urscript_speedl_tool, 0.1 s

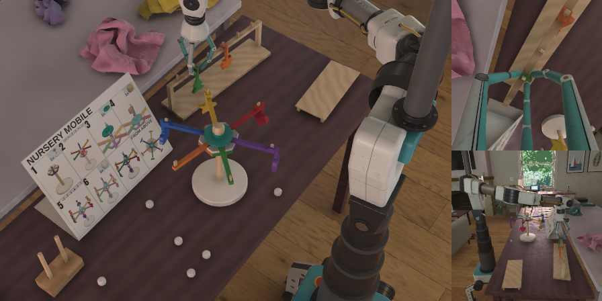R -106 1447 1441, -4 100 3, 73 5 -68, 26, tips 0 -22 199, 15 9 199, -16 9 199. Base. Camera 1574, -1 79 61, 100 1 0

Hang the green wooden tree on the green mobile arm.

speedl(in_tool([0.000, 0.000, 0.000, 0.00, 0.00, 0.00]), a=5)
rq_move(224)
set_thumb([0.000, 0.000, 0.000])
set_index([-0.012, -0.007, 0.000])
set_middle([0.010, -0.006, 0.000])
set_base([0.000, 0.000, 0.00])
